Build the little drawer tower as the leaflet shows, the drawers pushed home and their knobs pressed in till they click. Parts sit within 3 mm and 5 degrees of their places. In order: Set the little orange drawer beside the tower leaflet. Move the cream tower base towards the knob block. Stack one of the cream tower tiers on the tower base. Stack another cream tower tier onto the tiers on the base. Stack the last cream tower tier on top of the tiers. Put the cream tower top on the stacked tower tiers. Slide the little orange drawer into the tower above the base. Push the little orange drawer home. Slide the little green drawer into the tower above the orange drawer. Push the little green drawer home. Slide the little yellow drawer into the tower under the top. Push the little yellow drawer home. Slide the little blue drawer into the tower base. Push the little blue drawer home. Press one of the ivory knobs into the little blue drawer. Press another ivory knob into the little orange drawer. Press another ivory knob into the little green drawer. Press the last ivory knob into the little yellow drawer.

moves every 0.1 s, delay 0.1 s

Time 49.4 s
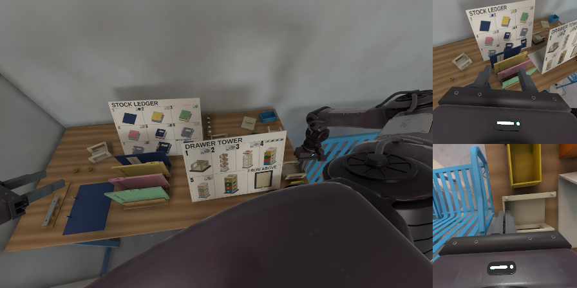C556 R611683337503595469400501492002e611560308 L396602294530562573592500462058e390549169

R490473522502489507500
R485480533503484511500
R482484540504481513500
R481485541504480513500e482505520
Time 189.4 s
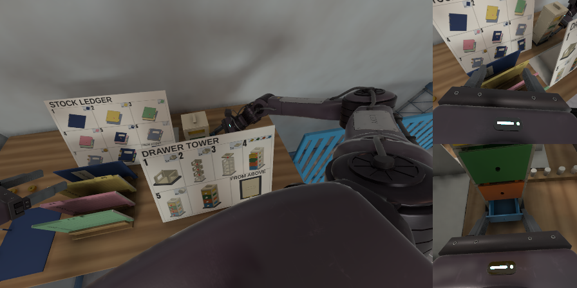C556 R500655361425564483478500598067e595569321 L396602294530562573593500462078e391554169

R495500498500500500509
hold
hold
R502500500
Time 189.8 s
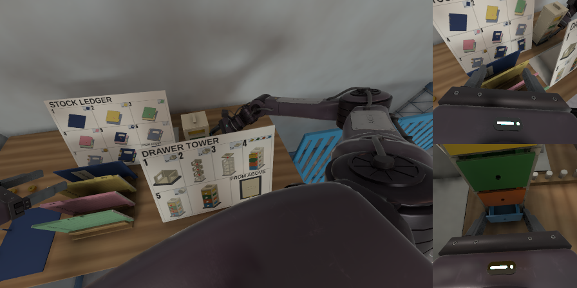C556 R498656360425564483478500597076e594570322 L396602294530562573593500462078e391554169

R506500501
R511501502
R514501502
R513501501
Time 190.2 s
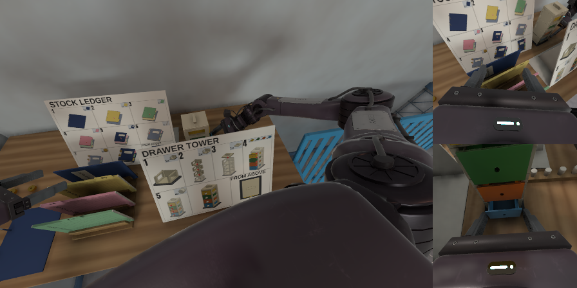C556 R501656361425564483478500598076e595569322 L396602294530562573593500462078e391554169

R508500501
hold
hold
R500499499500500500470
hold
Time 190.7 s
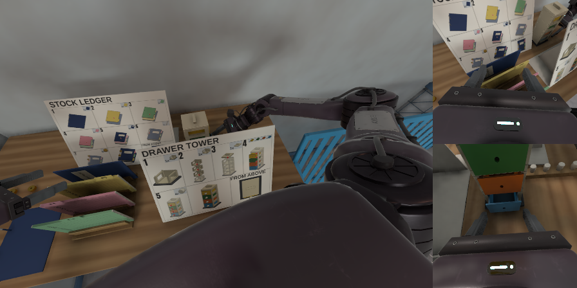C556 R504656362425564483478500598076e596569321 L396602294530562573593500462078e391554169

hold
hold
hold
hold
hold
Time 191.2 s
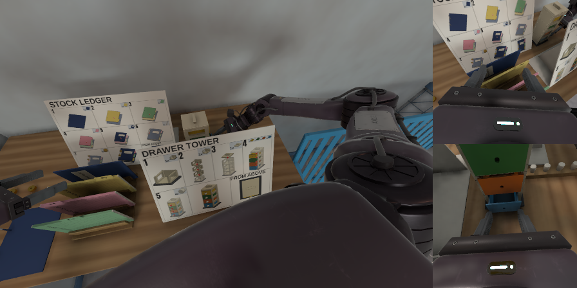C556 R504656362425564483478500598046e596569321 L396602294530562573593500462078e391554169

hold
R499499499
R495500498
R491500497
R490499496
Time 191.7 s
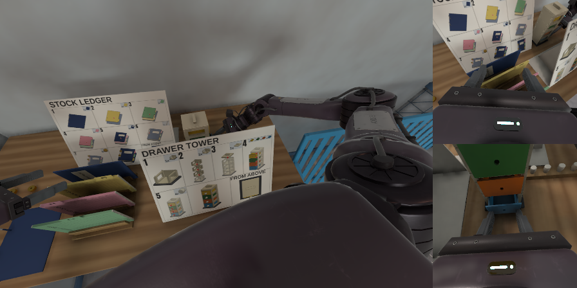C556 R502656361425564483478500598046e595569321 L396602294530562573593500462078e391554169

R490499496
R492499497
R495499498
R497499499
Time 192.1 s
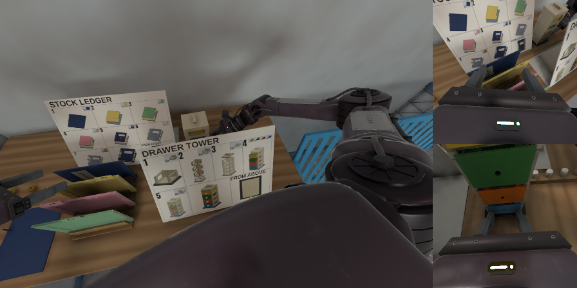C556 R499656360425564483478500598046e594570322 L396602294530562573593500462078e391554169

hold
R499499499500500500500
hold
R500499499
R508496501
R517491504500500500481
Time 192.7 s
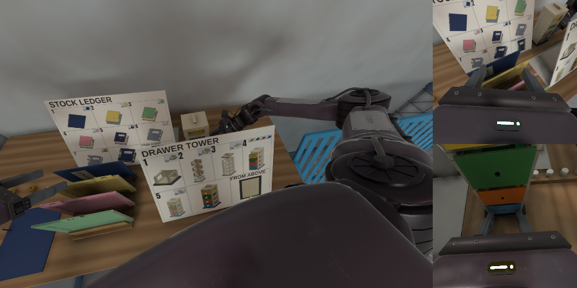C556 R498656360426564483478501598046e594570322 L396602294530562573593500462078e391554169

R520481507
R515471509
R505460512
R497452512500500500500
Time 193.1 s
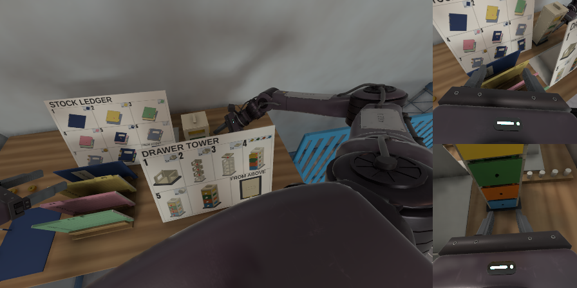C556 R505649363425564483478500598039e598566320 L396602294530562573593500462078e391554168

R493448513
R492447513500500500500
R493448513500501500500
R493450513
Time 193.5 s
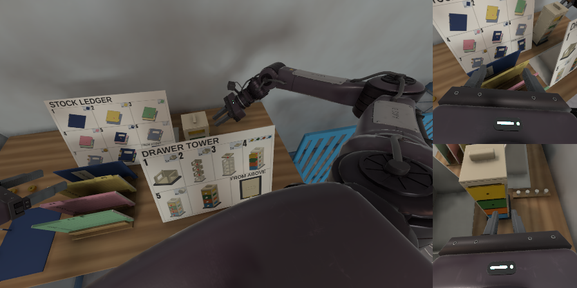C556 R503630369425564483478500598027e599559321 L396602294530562573593500462078e391554169

R489456515500501500500
R484464516500502500500
R477475519500503500500
R471485523500505499500
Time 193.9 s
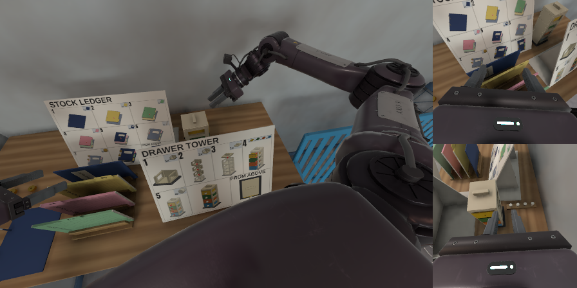C556 R498608376425564485481500598027e595555325 L396602294530562573593500462078e391554169

R466494525500506499500e467495517
R463501526501507499500e464499517
R467510522501507499500e467503514
R474520515501505499500e472507509
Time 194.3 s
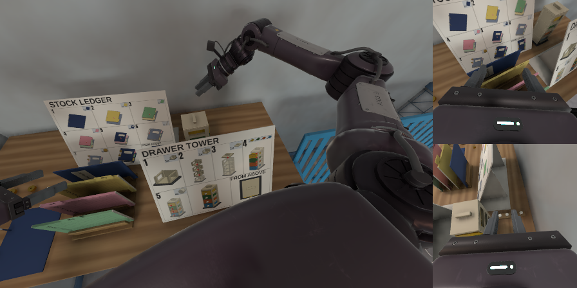C556 R484604388425566491489500599027e582554332 L396602294530562573593500462078e391554168

R481530508501504500500e479514506
R486540502501504500500
R490548499501504500500
R491552498500503500500
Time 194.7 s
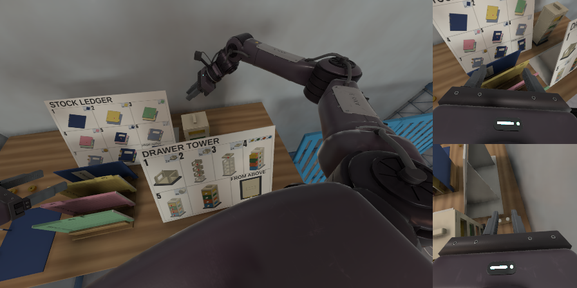C556 R475615392425566496495500600027e573559335 L396602294530562573593500462078e391554168

R491552497500502500500
R491548497501502500500
R494537497501502500500
R497524497500502500500
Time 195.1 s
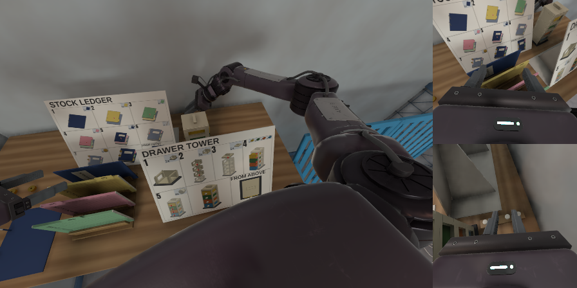C556 R469640392425567499499500600027e567569334 L396602294530562573593500462078e391554168

R499511499
hold
R501499499
hold
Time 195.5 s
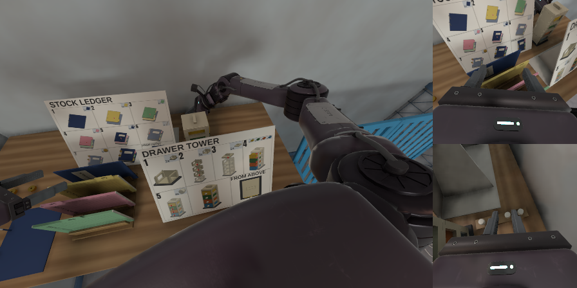C556 R468646391425567500501500600027e564572334 L396602294530562573593500462078e391554168

R501500500
R499506502
R495513504
R492517502
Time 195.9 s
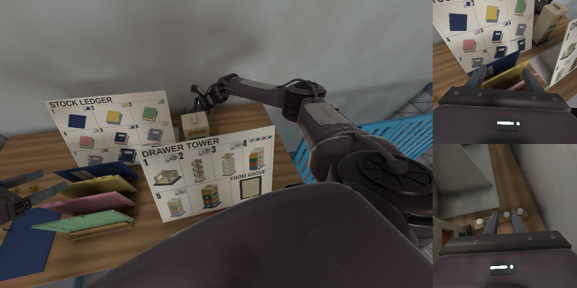C556 R467649392426567500501500600027e563573334 L396602294530562573593500462078e391554168

R491518500
R493515499
R496509499
R499503499
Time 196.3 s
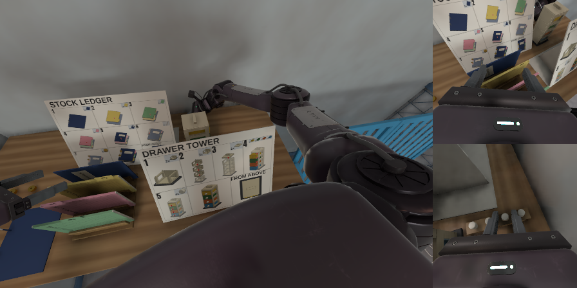C556 R464656393426567500500500600027e555576333 L397602294530562573593500462078e391554168

hold
hold
R501499499500500500473
hold
R501499499
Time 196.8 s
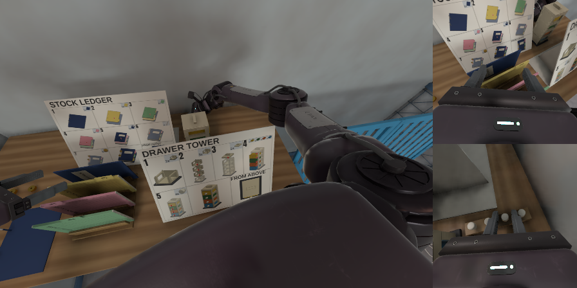C556 R463657393426567500501500600027e554577333 L396602294530562573593500462078e391554168

hold
hold
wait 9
R502499498
hold
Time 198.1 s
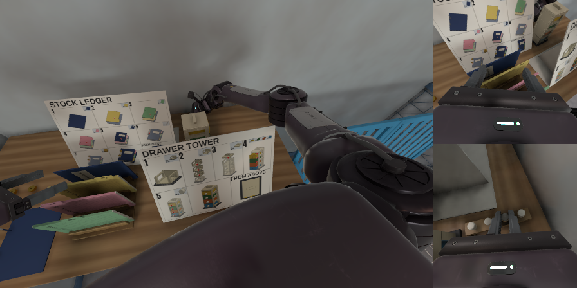C556 R463657393426567500501500600014e554577333 L396602294530562573593500462078e391554168

hold
hold
R501492499 L509497505500503500486
R502485499 L518493512500506500500
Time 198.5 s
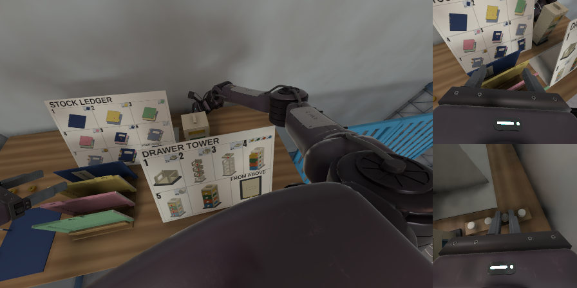C556 R464656392426567500501500600014e554577333 L397602294530562573592500462078e391554168

R503479500500501500500 L528489521500509501500
R507478501498502500500 L537487528500511501500
R517484504495506499500 L543485531500513500500
R529494508491511499500 L544485532500514500500e482478548
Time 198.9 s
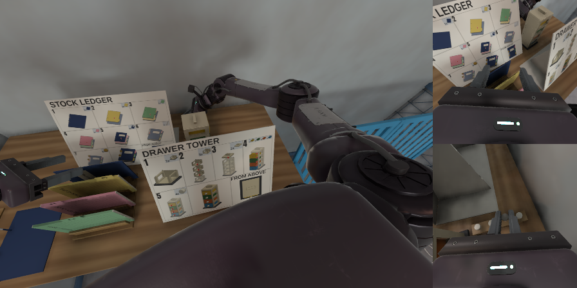C556 R465648393426567501503502600014e559573334 L410597304540562567586500448064e385550179

R540501510487517499500 L544485532500514500500e485477552
R548503511484521499500 L544486532500515501500e489477555
R553503510482523498500 L545491532500515500500e494480558
R554503508480525498500 L544492533500515500500
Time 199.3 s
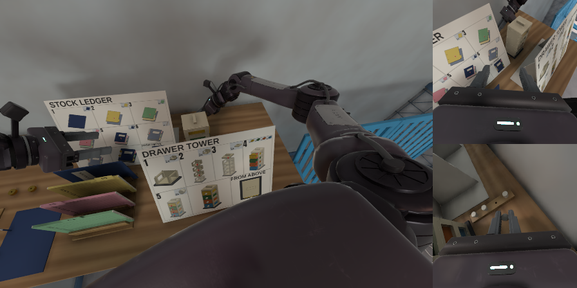C556 R484648398428570507531522593014e570573332 L429592318554563556572500430064e379541200

R552502505478527499500 L544496532500514501500
R550501501476528500500 L544499532500514501500
R543500496475529500500 L543503532500514500500
R534499491475529501500 L542506531500515500500
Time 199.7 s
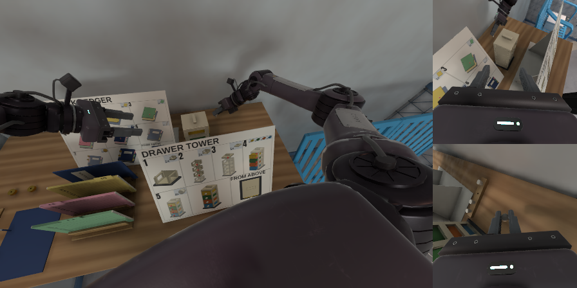C556 R506649399433573511564549560014e583573327 L448591333565564542555500416064e380534226

R526498487474529501500 L542508530500515500500
R521498484473529501500 L541508531501514500500
R515498482472529501500 L539509530501513500500
R509498479472529502500 L536509526500512501500
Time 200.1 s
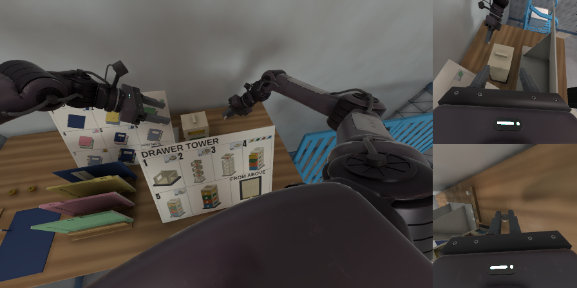C556 R517649394437577510577563504014e592573322 L467594347572564526534500406064e391534251

R503498476472528502500 L527507519500509501500
R497498473471527502500 L518504512501506500500
R492498470470527501500 L507501505
R489499468470527500500
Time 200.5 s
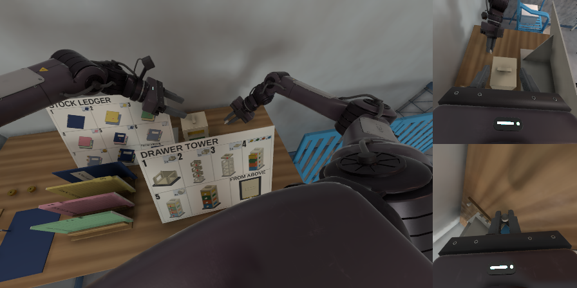C556 R517648383437578503564554446014e596574317 L478597355575564517522500402064e403535266

R485500466470526500500 L498499498500500500500
R482500464470524500500
R480501466473519500500
R481501470478515500500
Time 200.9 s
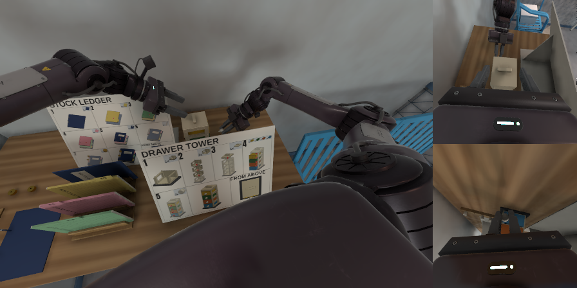C556 R511649369436577492536520409014e597578315 L478597355575564517522500402064e404535267

R484500476484510500500
R489499484491506500500 L500499498
R495499492496503500500
R499499497
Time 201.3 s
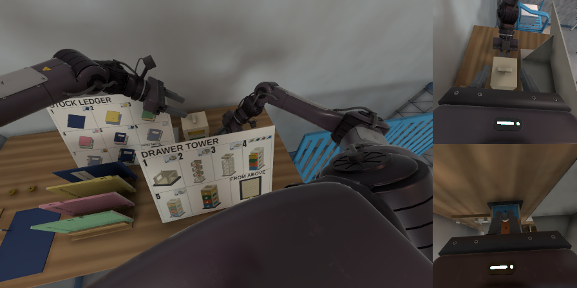C556 R505649361435574485523501403014e596581314 L478597355575564517522500402064e404535267

hold
hold
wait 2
R499499499 L498499498
R498499499
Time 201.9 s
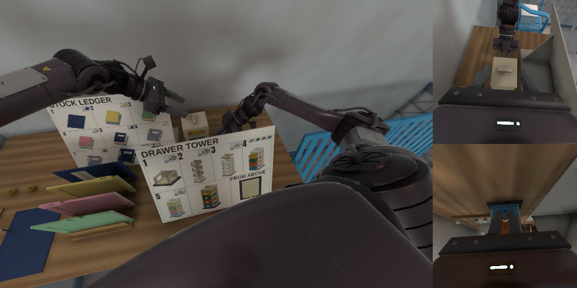C556 R505649361434574485522500403014e596581314 L478597355575564517522500402064e404535267

hold
L499499498
R500499498
hold
L502504498
L507513499
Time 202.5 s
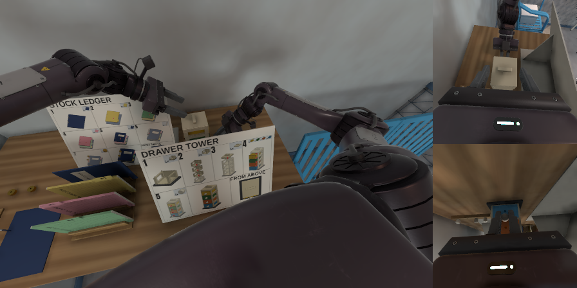C556 R504649361434574485522500403014e596581314 L477597355575564517522500402064e404535267

L510519500
L510520500
L509517499
L507514499
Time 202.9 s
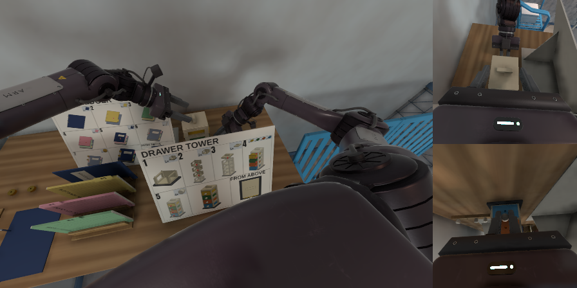C556 R504649361434574485522500403014e596581314 L481605356575564517522500402064e406539269

L506511499
L505510499
L504507499
hold
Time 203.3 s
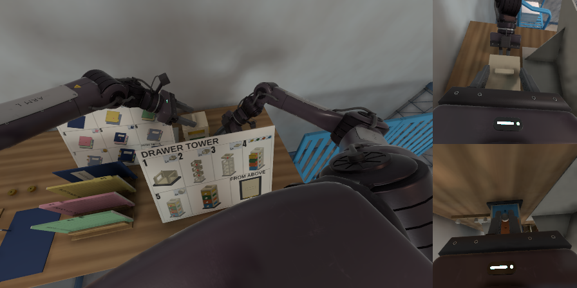C556 R504649361434574485522501403014e596581314 L484611356575564517522500402064e408542271

hold
L499499498500500500460
L499499498500500500460
L499499498500500500460
hold
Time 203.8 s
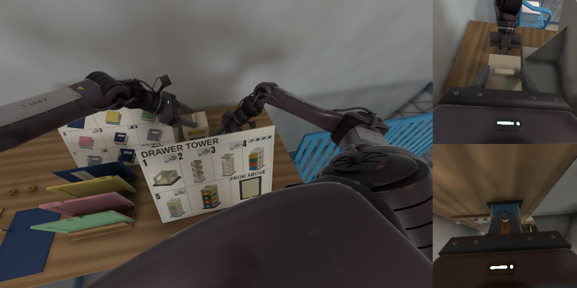C556 R504649361434574485522501403014e596581314 L485611356575564517522500402063e408543271

L500499499500500500460
L500500499500500500460
L500500498500500500490
L500499498500500500490
L500499498500500500490
hold
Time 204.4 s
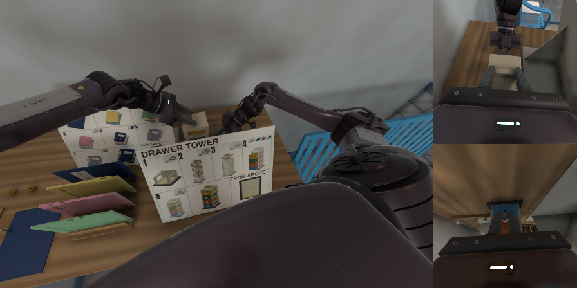C556 R504649361434574485522500403014e596581314 L485611356575564516522500402043e408543271

hold
L499502498
L499504498
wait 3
R498509499
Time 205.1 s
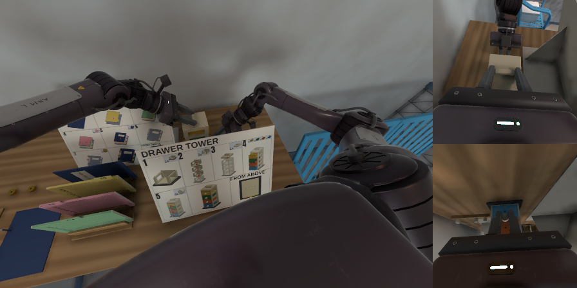C556 R504649361434574485522501403014e596581315 L485611357575564516522500402043e408543272

R496517498499501499500
R494517497
R494512498
R495506498
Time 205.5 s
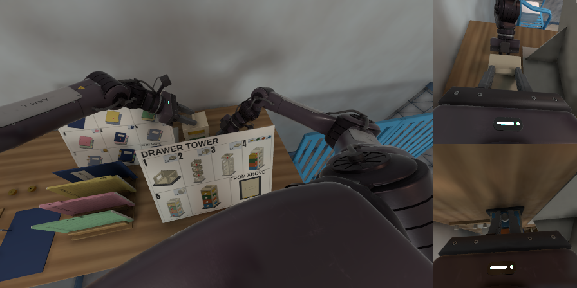C556 R502656361435574485522499402014e593584315 L485611357575564516522500402043e408543272

hold
hold
hold
R498499498
R496499498
